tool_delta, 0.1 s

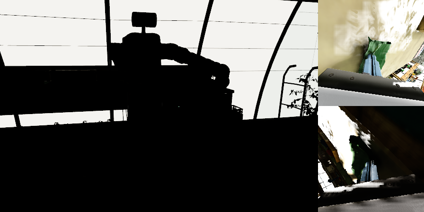R 116 451 1384, -38 70 -60, 38 71 59, 2. L 159 449 1195, -60 79 -14, -77 -62 -17, 2. Base. Camera 1282, 0 23 97, 100 -1 0

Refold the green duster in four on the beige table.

R499500499500500500510 L500499499500500500515 B500500500
